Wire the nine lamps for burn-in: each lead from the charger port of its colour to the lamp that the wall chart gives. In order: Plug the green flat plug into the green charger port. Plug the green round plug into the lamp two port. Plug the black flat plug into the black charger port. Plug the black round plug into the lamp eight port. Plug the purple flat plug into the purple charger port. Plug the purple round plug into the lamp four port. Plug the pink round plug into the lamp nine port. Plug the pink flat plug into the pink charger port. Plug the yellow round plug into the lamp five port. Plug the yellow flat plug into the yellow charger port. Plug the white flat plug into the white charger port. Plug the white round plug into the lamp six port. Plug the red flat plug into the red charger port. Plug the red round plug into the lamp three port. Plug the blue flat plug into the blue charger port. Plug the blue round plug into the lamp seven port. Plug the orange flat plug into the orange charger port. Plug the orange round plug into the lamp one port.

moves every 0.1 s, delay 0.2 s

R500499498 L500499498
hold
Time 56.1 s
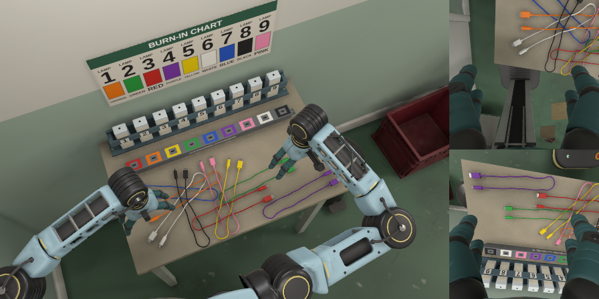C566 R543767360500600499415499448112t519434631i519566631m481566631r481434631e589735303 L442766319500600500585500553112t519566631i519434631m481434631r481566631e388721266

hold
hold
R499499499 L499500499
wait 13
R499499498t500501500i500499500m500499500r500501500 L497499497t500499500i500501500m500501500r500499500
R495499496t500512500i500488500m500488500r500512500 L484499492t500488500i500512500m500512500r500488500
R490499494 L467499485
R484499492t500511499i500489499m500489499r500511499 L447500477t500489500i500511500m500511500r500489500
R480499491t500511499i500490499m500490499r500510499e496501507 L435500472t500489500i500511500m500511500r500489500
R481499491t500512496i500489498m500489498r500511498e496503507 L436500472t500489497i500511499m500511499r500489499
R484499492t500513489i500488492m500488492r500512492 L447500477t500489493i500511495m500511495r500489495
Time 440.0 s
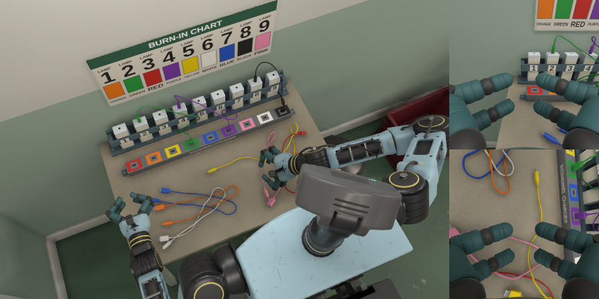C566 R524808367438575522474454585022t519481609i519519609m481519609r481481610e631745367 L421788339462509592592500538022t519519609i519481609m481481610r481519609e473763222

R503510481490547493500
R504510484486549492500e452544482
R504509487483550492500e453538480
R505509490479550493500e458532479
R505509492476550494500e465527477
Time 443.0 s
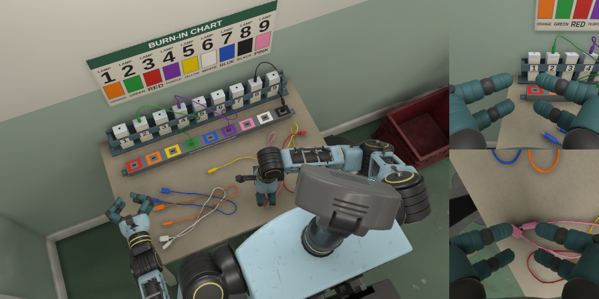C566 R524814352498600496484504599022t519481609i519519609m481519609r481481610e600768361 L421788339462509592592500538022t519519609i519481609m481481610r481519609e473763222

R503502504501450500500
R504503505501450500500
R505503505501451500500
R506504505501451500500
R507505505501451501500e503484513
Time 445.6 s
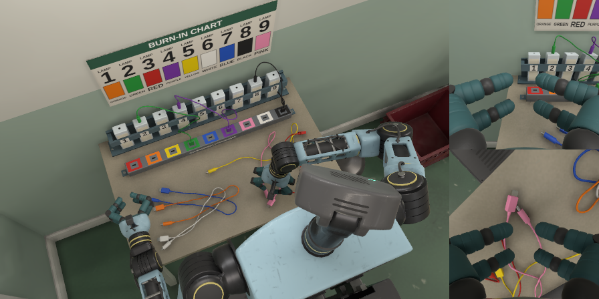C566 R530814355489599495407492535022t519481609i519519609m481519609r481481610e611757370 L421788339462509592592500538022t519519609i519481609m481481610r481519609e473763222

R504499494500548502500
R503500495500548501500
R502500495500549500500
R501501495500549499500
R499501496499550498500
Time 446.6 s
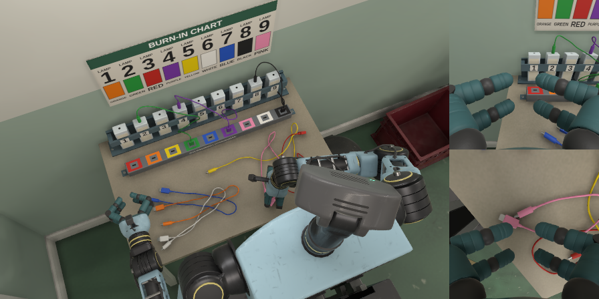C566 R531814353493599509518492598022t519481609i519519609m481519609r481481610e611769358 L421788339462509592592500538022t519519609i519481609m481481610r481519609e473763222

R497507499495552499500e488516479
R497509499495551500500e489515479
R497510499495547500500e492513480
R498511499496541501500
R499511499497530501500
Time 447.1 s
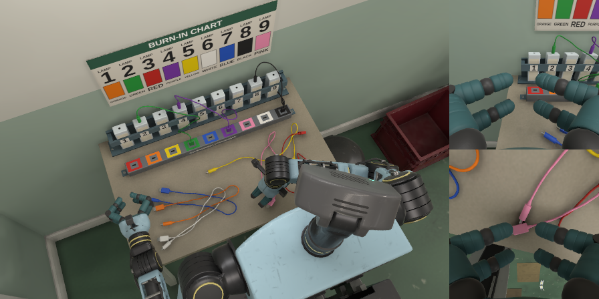C566 R529817352500600503579498561022t519481609i519519609m481519609r481481610e605776349 L421788339462509592592500538022t519519609i519481609m481481610r481519609e473763222

R500511499499519501500
R501508499
R501504500
hold
R501500500500500500500
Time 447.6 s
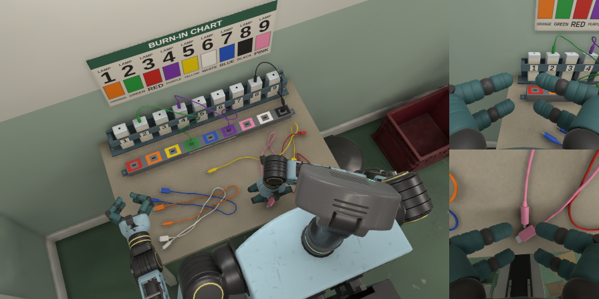C566 R529821352500600500595500531022t519481609i519519609m481519609r481481610e604779343 L421788339462509592592500538022t519519609i519481609m481481610r481519609e473763222

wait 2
R500493499500495501500
R499487500500489502500
R496482501500477504500
R494481503500467505500
R493485505499458505500
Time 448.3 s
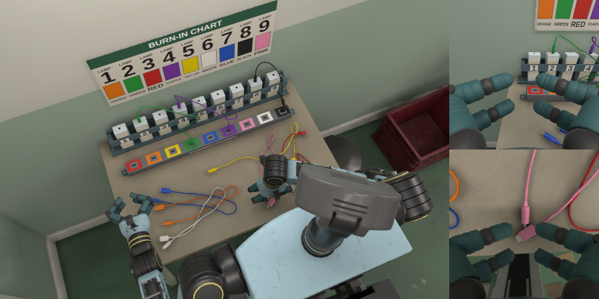C566 R529820352499600500594501535022t519481609i519519609m481519609r481481610e604779344 L421788339462509592592500538022t519519609i519481609m481481610r481519609e473763222

R493489506499454505500e501485526
R493494505498451504500
R495496505498450503500
R496498505499450502500
R498499505499450501500
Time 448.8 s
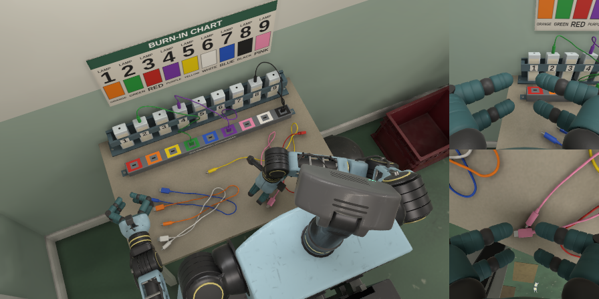C566 R526814353494600497561506579022t519481609i519519609m481519609r481481610e604775352 L421788339462509592592500538022t519519609i519481609m481481610r481519609e473763222

R499500504500450500500
R501501503500450499500
R501501503501450500500
R502502503502450500500
R503502502502450500500
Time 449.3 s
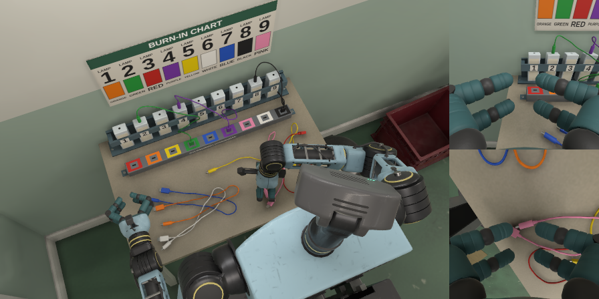C566 R524814355497600492494508600022t519481609i519519609m481519609r481481610e602769360 L421788339462509592592500538022t519519609i519481609m481481610r481519609e473763222

R503503502502450500500
R504503501502450500500e497485515
R504503501502450501500
R504504501502450501500
R505505501502450501500
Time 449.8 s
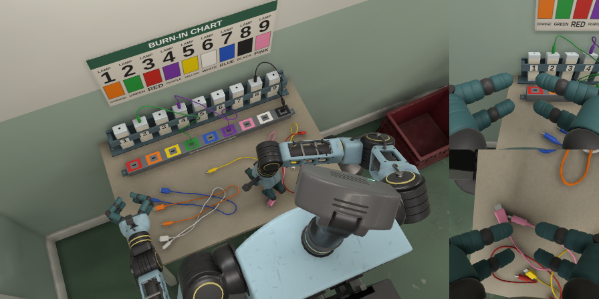C566 R525815356502600494430505571022t519481609i519519609m481519609r481481610e600764366 L421788339462509592592500538022t519519609i519481609m481481610r481519609e473763222

R505506501502450502500
R504507501502451502500
R504507501501455502500
R503508500501461502500
R503509500500472501500
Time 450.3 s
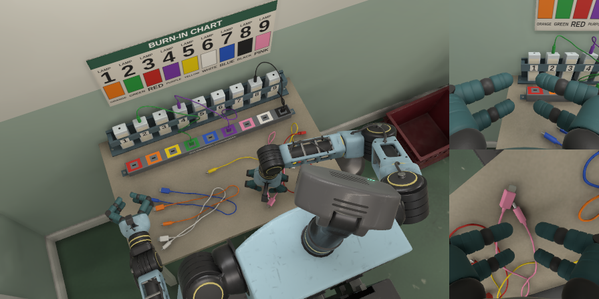C566 R527818357502600499400502508022t519481609i519519609m481519609r481481610e601759370 L421788339462509592592500538022t519519609i519481609m481481610r481519609e473763222

R502509499500483501500
R502507500500492500500
hold
hold
hold
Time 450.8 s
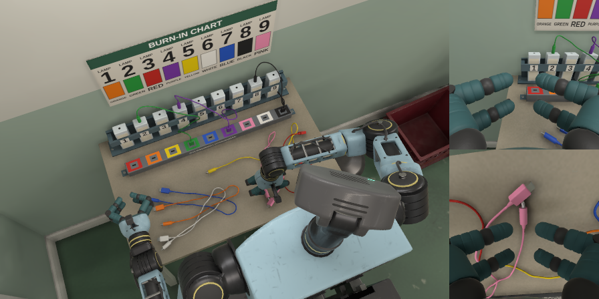C566 R527821358500600500405500470022t519481609i519519609m481519609r481481610e602757372 L421788339462509592592500538022t519519609i519481609m481481610r481519609e473763222

hold
R500494499501505500500
R499488499501511499500
R497482498501521499500
R496480498502530498500
R495481498502539498500
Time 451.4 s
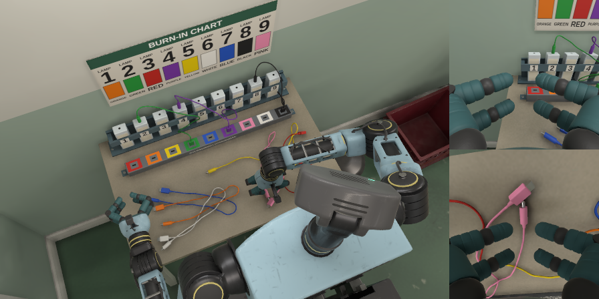C566 R527820358501600500404501474022t519481609i519519609m481519609r481481610e602757372 L421788339462509592592500538022t519519609i519481609m481481610r481519609e473763222

R495484498502545497500e488507496
R495488497501548498500e489508494
R496492497501549498500
R497495496501550499500
R499497496500550499500
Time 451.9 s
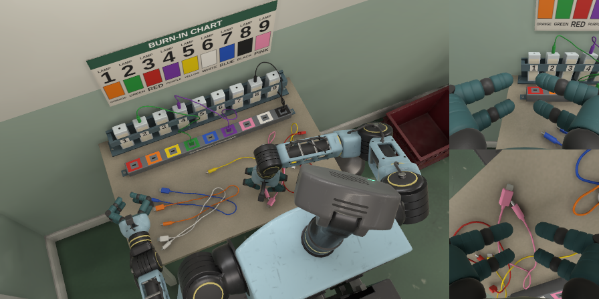C566 R525813357504600501404504526022t519481609i519519609m481519609r481481610e598759370 L421788339462509592592500538022t519519609i519481609m481481610r481519609e473763222

R500499496500550500500
R501500497500550500500
R503501496501550500500
R504502496501551501500
R505503495501551501500e508513485
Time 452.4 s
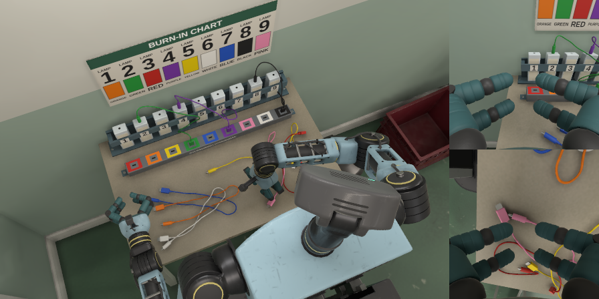C566 R524812356506600497444505583022t519481609i519519609m481519609r481481610e597765365 L421788339462509592592500538022t519519609i519481609m481481610r481519609e473763222

R505504496502551501500
R506504495502550501500
R506505495502550501500
R506506495502551501500
R507508495502551501500
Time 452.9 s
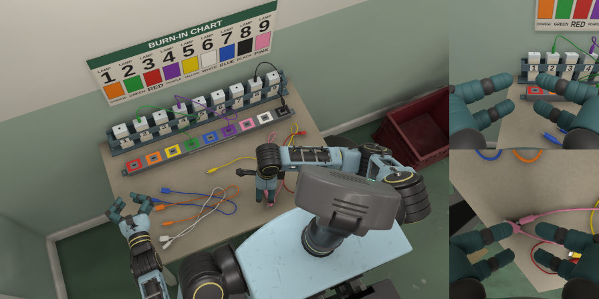C566 R525813354502600496513504599022t519481609i519519609m481519609r481481610e599771359 L421788339462509592592500538022t519519609i519481609m481481610r481519609e473763222

R507509495503551500500
R507510495503550499500e505512476
R505511496502546499500e503511478
R505511497502540499500e502509481
R504512498502528500500
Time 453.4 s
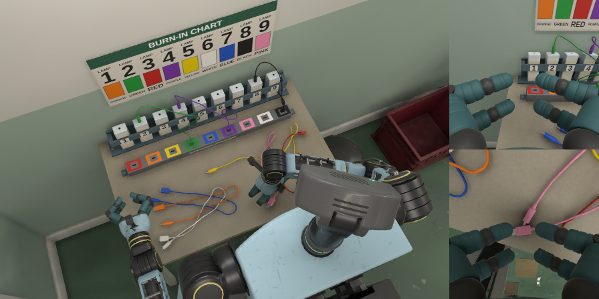C566 R528817352500600498575502566022t519481609i519519609m481519609r481481610e603777348 L421788339462509592592500538022t519519609i519481609m481481610r481519609e473763222

R503511499501518500500
R502508499
hold
hold
hold
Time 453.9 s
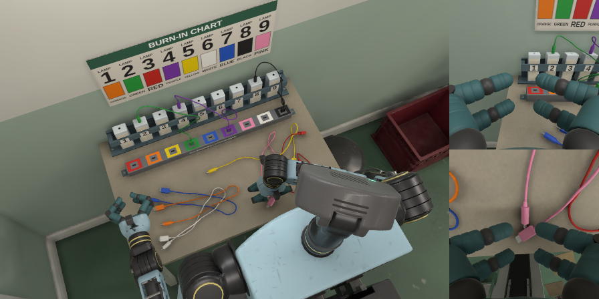C566 R529821352500600499595500531022t519481609i519519609m481519609r481481610e604780343 L421788339462509592592500538022t519519609i519481609m481481610r481519609e473763222

hold
R499504504t500501499i500498499m500498499r500502499
R498508509t500504497i500493496m500493496r500507496
R497515515t500502499i500497498m500497498r500503498
R496520517t500504498i500493496m500494496r500507496
R496524516t500500501i500499501m500499501r500501501
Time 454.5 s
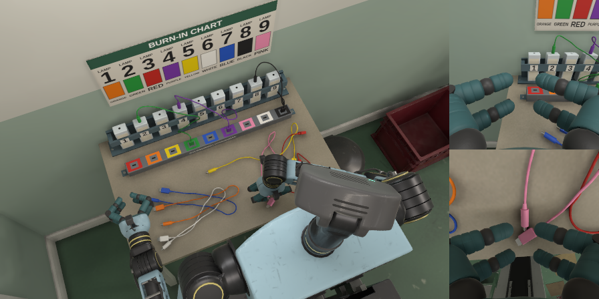C566 R529823353500600499595500531019t519482608i519517608m481517608r481483609e603780343 L421788339462509592592500538022t519519609i519481609m481481610r481519609e473763222

R497524513t500499501i500502502m500502502r500498502
R499521509t500499502m500503503
R500518505t500499501
R501513502
R501508500
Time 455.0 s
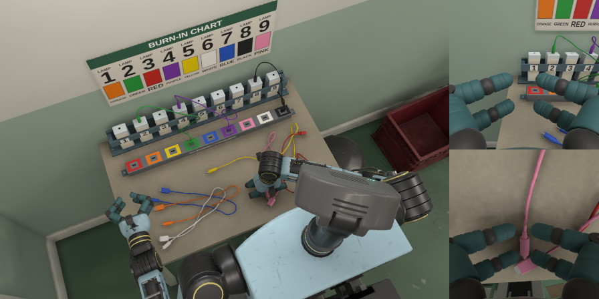C566 R527832359500600499595500531016t519484608i519515608m481516608r481485608e601780343 L421788339462509592592500538022t519519609i519481609m481481610r481519609e473763222

R501505500
Rt500500501i500501501
Rr500499501
Ri500501502m500501502r500499502
Rt500499502
hold
Rt500504501i500496501m500496501r500504501
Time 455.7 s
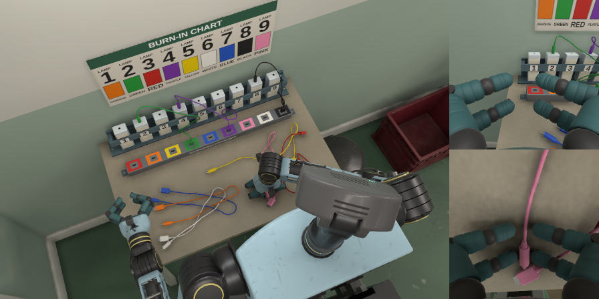C566 R527834359500600500595500531016t519484608i519516608m481516608r481484608e601780343 L421788339462509592592500538022t519519609i519481609m481481610r481519609e473763222

hold
Rt500505501i500496501m500496501r500504501
Rt500504501i500496501m500496501r500504501
Rt500504501i500496501m500501501r500499501
Rt500504501i500496501
Rt500504501i500496501
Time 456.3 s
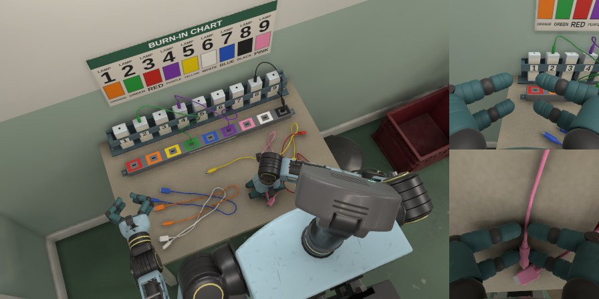C566 R527834359500600500595500531005t519490609i519511608m481512608r481488608e601780343 L421788339462509592592500538022t519519609i519481609m481481610r481519609e473763222

Rt500504501i500496501
Rt500504501i500496501
Ri500498501
Rt500502499i500497498m500497499r500503499
Rt500504497i500493496m500493497r500507497
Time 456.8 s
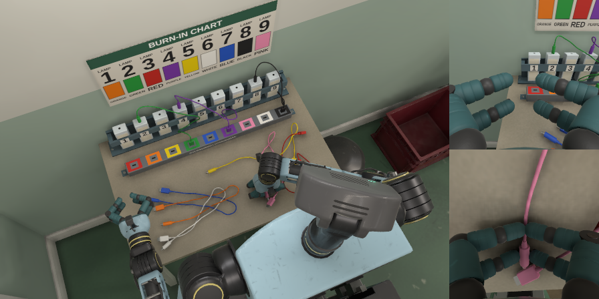C566 R526834359499600500595500531000t519494609i519508609m481513608r481487609e601780343 L421788339462509592592500538022t519519609i519481609m481481610r481519609e473763222

Rt500505496i500491494m500491495r500509495
hold
R502502499
R502498499
R502492499
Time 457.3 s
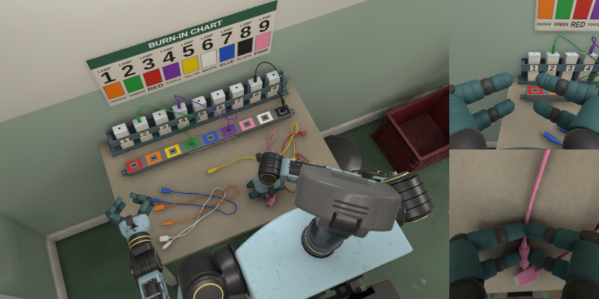C566 R527834360500600500595500531000t519495608i519508608m481511608r481489608e601780343 L421788339462509592592500538022t519519609i519481609m481481610r481519609e473763222

R502484499
R501482499
hold
R500494500
Re500498504
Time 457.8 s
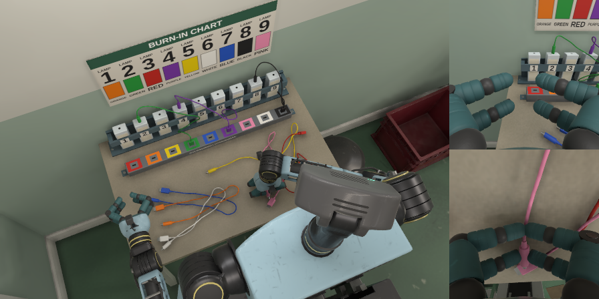C566 R527830359500600500595500531000t519495609i519507609m481511608r481489608e602780343 L421788339462509592592500538022t519519609i519481609m481481610r481519609e473763222

hold
hold
hold
R502491499
R502480501501499500500
